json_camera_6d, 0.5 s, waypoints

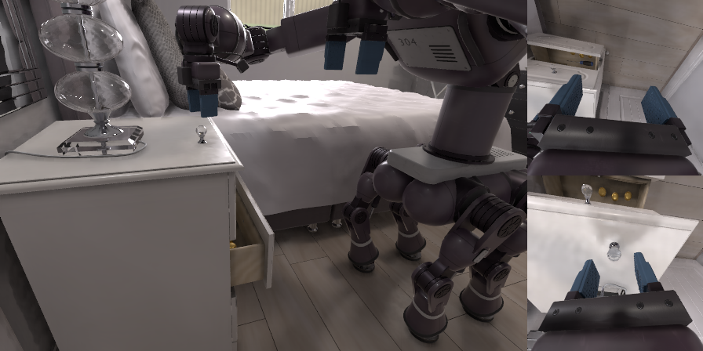R -143 -157 641, -3 90 43, 59 36 -72, 56. L 156 -202 497, -3 91 42, 31 41 -86, 94. Camera 590, 3 -91 -42
{"right": {"position": [-0.143, -0.157, 0.641], "rotation": [0.808, -0.231, 0.542, 0.588, 0.361, -0.724], "gripper": 0.056}, "left": {"position": [0.156, -0.202, 0.497], "rotation": [0.949, -0.103, 0.298, 0.313, 0.409, -0.857], "gripper": 0.094}}

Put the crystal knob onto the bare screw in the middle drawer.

{"right": {"position": [-0.146, -0.154, 0.639], "rotation": [0.804, -0.229, 0.548, 0.593, 0.360, -0.720], "gripper": 0.050}, "left": {"position": [0.157, -0.203, 0.497], "rotation": [0.949, -0.103, 0.298, 0.314, 0.410, -0.857], "gripper": 0.094}}
